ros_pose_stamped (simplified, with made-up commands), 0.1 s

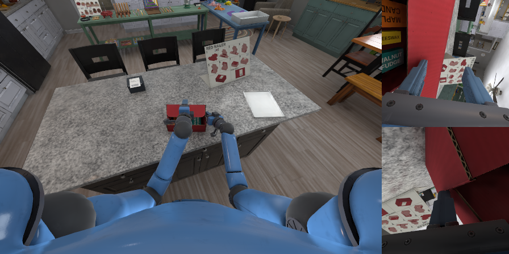R 664 -108 1107, 84 37 -40, -30 92 23, 0. L 598 31 1238, 93 -1 -37, 37 0 93, 64. Base. Head 0 55. Camera 98 0 1758, 58 0 -82, 0 -100 0
right_pose: {position: {x: 0.6641, y: -0.1081, z: 1.1074}, orientation: {x: -0.070, y: 0.833, z: 0.181, w: 0.518}}
right_gripper: {position: 0.0000}
left_pose: {position: {x: 0.5983, y: 0.0312, z: 1.2379}, orientation: {x: 0.587, y: 0.584, z: 0.395, w: 0.398}}
left_gripper: {position: 0.0639}
base: {forward: 0.0000, left: 0.0000, turn_left: 0.000}
head: {pan: 0.001, tilt: 0.961}

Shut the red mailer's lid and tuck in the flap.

right_pose: {position: {x: 0.6627, y: -0.1066, z: 1.0944}, orientation: {x: -0.071, y: 0.841, z: 0.180, w: 0.506}}
left_pose: {position: {x: 0.6018, y: 0.0302, z: 1.2356}, orientation: {x: 0.588, y: 0.585, z: 0.393, w: 0.397}}
left_gripper: {position: 0.0641}
